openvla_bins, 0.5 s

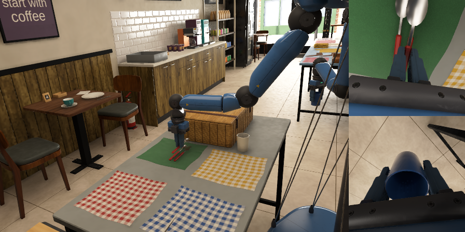R 901 -111 1699, 8 94 35, -91 21 -36, 59. L 28 141 1333, 8 93 35, 86 11 -49, 11. Base. Camera 1451, -7 -94 -34

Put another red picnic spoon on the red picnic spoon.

128 128 128 128 128 128 153 126 150 139 128 128 128 20 128 128 128
